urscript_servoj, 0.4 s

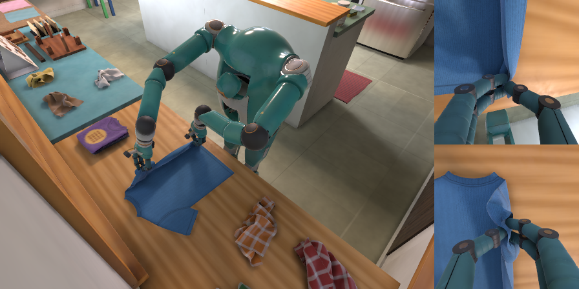R joints 89 17 -77 47 -108 76 -43, 623 -30 877, 25 -9 -96, 4 -99 10, 0, tips 0 -6 143, 12 6 144, -12 7 145. L joints 82 34 -90 112 -110 56 11, 328 -44 825, 1 -31 -95, 3 -95 31, 0, tips 0 5 142, 12 -6 144, -12 -7 145. Torso joints 486. Base. Camera 820 680 1761, -44 -50 -74, -75 66 0
servoj([1.5522, 0.2892, -1.3452, 0.8148, -1.8826, 1.3185, -0.7443]) # right
rq_move(255) # right
set_thumb([0.000, -0.006, 0.143]) # right
set_index([0.012, 0.006, 0.144]) # right
set_middle([-0.012, 0.007, 0.145]) # right
servoj([1.4302, 0.6020, -1.5669, 1.9613, -1.9223, 0.9856, 0.1859]) # left
rq_move(255) # left
set_thumb([0.000, 0.005, 0.142]) # left
set_index([0.012, -0.006, 0.144]) # left
set_middle([-0.012, -0.007, 0.145]) # left
set_torso([0.486])
set_base([0.000, 0.000, 0.0000])

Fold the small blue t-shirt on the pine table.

servoj([1.5546, 0.1777, -1.3929, 0.7503, -1.9585, 1.2575, -0.6592]) # right
set_thumb([0.000, 0.016, 0.129]) # right
set_index([0.012, -0.011, 0.135]) # right
set_middle([-0.012, -0.012, 0.135]) # right
servoj([1.3745, 0.6795, -1.5586, 2.0087, -1.9673, 0.8999, 0.1555]) # left
set_thumb([0.000, -0.015, 0.129]) # left
set_index([0.012, 0.011, 0.136]) # left
set_middle([-0.012, 0.011, 0.135]) # left
set_base([0.000, 0.000, 0.0001])
